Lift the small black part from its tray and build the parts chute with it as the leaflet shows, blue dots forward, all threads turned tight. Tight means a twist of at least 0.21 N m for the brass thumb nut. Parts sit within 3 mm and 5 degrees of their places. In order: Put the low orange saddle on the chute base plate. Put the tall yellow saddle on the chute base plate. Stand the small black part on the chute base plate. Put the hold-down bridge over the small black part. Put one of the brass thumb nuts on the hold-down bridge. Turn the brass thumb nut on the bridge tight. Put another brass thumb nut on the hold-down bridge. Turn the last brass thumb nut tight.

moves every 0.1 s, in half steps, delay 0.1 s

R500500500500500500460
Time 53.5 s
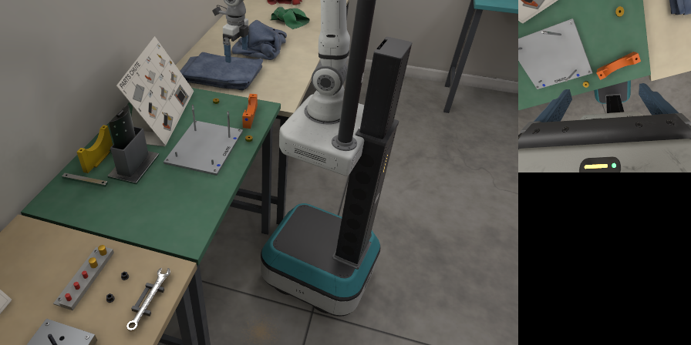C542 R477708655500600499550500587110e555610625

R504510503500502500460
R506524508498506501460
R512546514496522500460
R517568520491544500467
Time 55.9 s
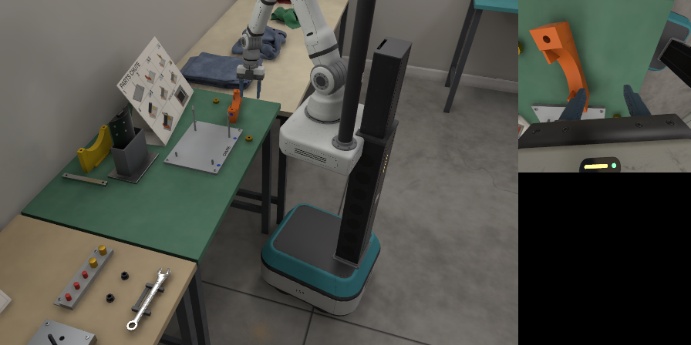C542 R486762669497598478599500485060e523623654

R418492521534496496500
R430508517530496498500
R455520510521498500500
R482518505
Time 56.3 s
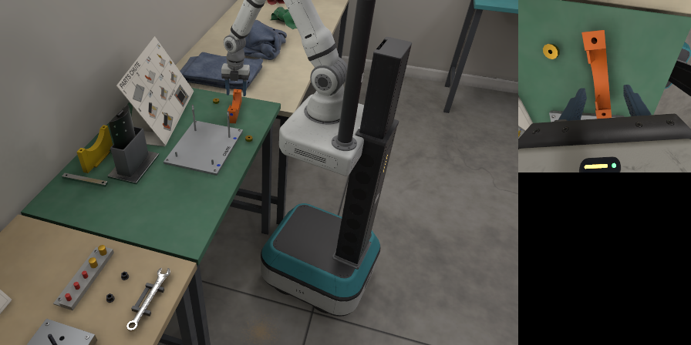C542 R473762672500600497599499487060e517625649

hold
hold
hold
R500500500
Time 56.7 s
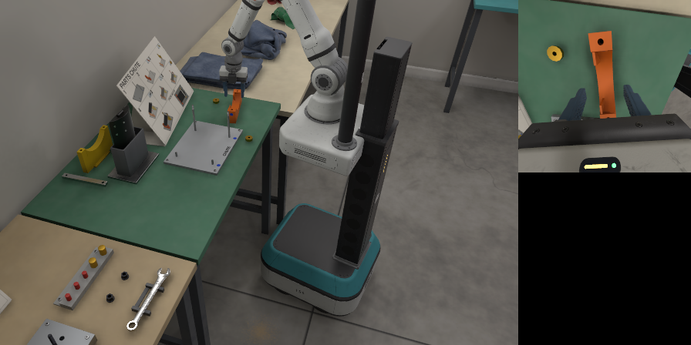C542 R472764672500600499599500487060e515626649

R500502500
R501514502502498499500
R501528502
R500544500
R502554499
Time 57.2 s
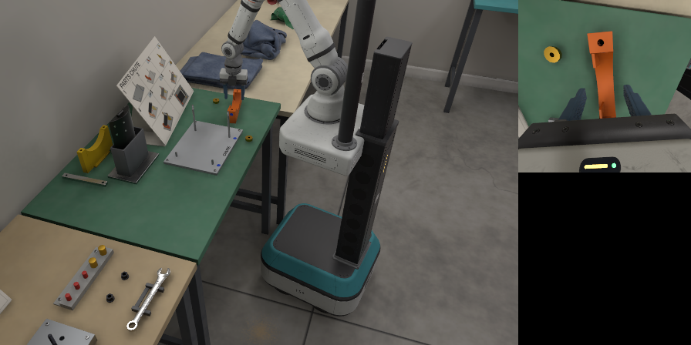C542 R472768673500600500599500488060e512628650

R502558499
R502554499
R500542500
R500528500
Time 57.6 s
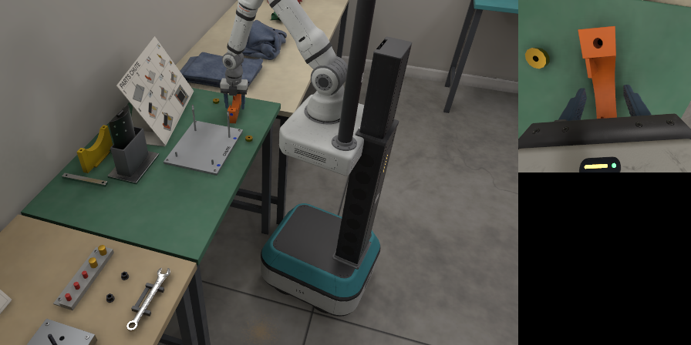C542 R472780673500600500599500488060e505635655

R500514500
hold
hold
R500500500500500500460
R500500500500500500460
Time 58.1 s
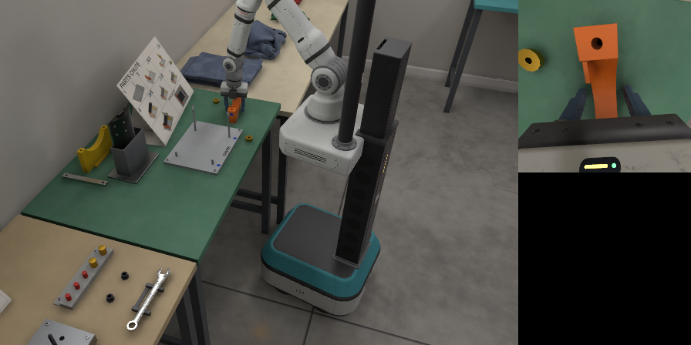C542 R472782673500600500599500488060e502638656

R500500500500500500460
R500500500500500500460
R502500499500500500460
R500500500500500500465
